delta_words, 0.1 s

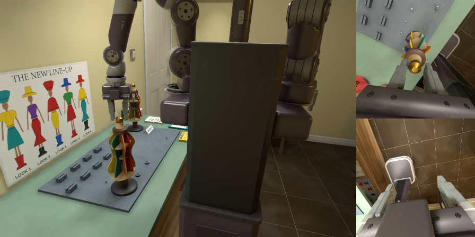R 533 271 907, 0 100 0, 96 0 -26, 94. L -215 283 760, 1 100 0, 100 -1 6, 37. Base. Camera 621, 1 35 94, 100 -2 0

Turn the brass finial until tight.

R right 0 L right 0 ccw 28
